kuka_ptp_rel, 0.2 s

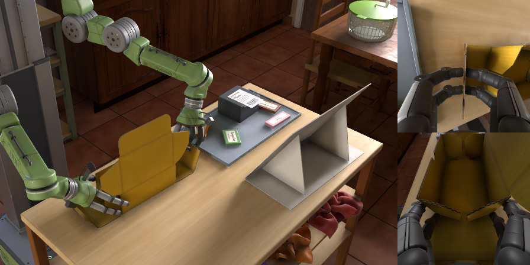R joints 10 8 50 22 84 -109 22, 561 -91 33, 3 76 -65, 100 -4 0, 126, tips 19 -73 146, 18 74 145, -18 61 150, -18 -59 150. L joints 15 1 78 3 53 -96 99, 578 226 42, 15 -37 -91, -5 -93 37, 0, tips 18 7 130, 18 -6 130, -18 -6 130, -18 8 130. Torso joints 745. Base. Camera 1498 -716 1068, -55 60 -59, 73 69 3

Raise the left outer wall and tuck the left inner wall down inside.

R: SET_thumb({thumb_x -0.4, thumb_y -2.2, thumb_z -0.4})
R: SET_index({index_x 0.0, index_y 5.1, index_z -1.5})
R: SET_middle({middle_x 0.0, middle_y 5.9, middle_z -1.1})
R: SET_ring({ring_x 0.0, ring_y -6.0, ring_z -0.9})
L: SET_thumb({thumb_x -0.1, thumb_y -0.9, thumb_z -1.4})
L: SET_index({index_x 0.0, index_y -0.5, index_z 1.3})
L: SET_ring({ring_x 0.0, ring_y -0.3, ring_z -1.0})
